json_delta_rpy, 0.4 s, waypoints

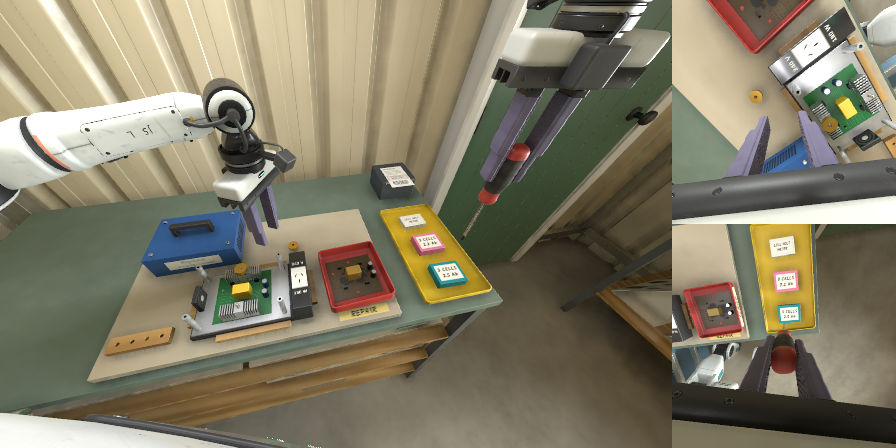R 485 -202 309, 0 0 -100, 8 -100 0, 29. L 468 211 130, -1 1 -100, -99 15 1, 42. Base. Head 8 45. Camera 151 11 497, 70 10 -71, 14 -99 0

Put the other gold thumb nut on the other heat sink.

{"right": {"position": {"x": -0.3, "y": -0.1, "z": 0.5}, "grip": 0.00}, "left": {"position": {"x": 33.5, "y": -22.1, "z": -2.9}, "rotation": {"roll": -0.3, "pitch": -0.1, "yaw": 45.5}}}
